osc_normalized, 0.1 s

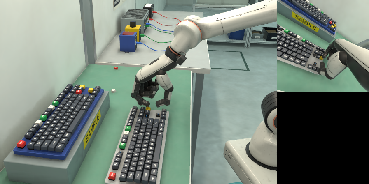R 458 -154 37, -7 9 -99, 89 -44 -11, 8, tips 24 46 155, 25 87 156, 9 62 105, -14 57 94, -30 55 85. Camera 680 687 564, -17 -86 -47, -98 20 0

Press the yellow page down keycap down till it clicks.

[0.001, 0.000, -0.032, 0.000, 0.000, 0.000, 0.89, 0.000, 0.000, 0.000, 0.000, 0.000, 0.000, 0.000, 0.000, 0.000, 0.000, 0.000, 0.000, 0.000, 0.000, 0.000]
